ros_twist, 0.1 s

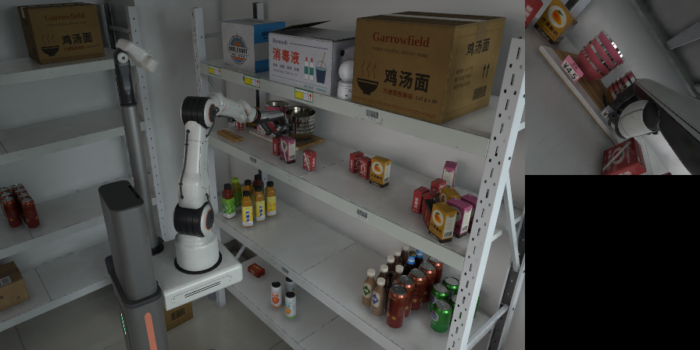R 658 378 45, 43 -12 -89, 86 36 37, 0, tips 26 78 168, 31 96 180, 5 93 177, -14 57 94, -31 55 84. Camera -386 -1224 768, 46 78 -43, 85 -52 -3

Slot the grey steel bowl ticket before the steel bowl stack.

twist: {linear: {x: 0.003, y: -0.003, z: -0.018}, angular: {x: 0.04, y: -0.01, z: -0.01}}
gripper: {position: 0.000}
thumb: {thumb_x: 0.000, thumb_y: 0.000, thumb_z: 0.000}
index: {index_x: 0.000, index_y: 0.000, index_z: 0.000}
middle: {middle_x: 0.000, middle_y: 0.000, middle_z: 0.000}
ring: {ring_x: 0.000, ring_y: 0.000, ring_z: 0.000}
little: {little_x: 0.000, little_y: 0.000, little_z: 0.000}
